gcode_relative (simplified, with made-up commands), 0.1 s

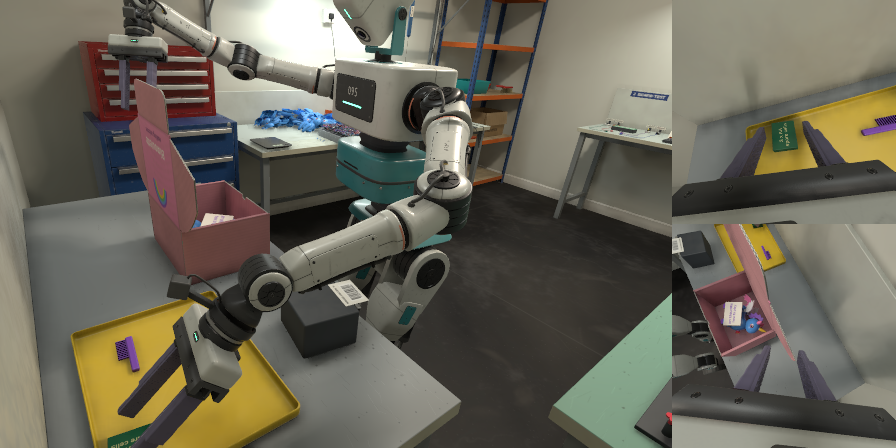R 640 -234 336, 15 34 -93, 92 -40 0, 50. L 706 498 40, 70 3 -71, 4 -100 0, 68. Base. Camera 649 922 519, -42 -81 -42, -90 43 6

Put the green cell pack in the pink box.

T2 G91 G1 X1.2 Y0.3 Z-4.4 A-0.1 B0.0 C-0.3 S68.4
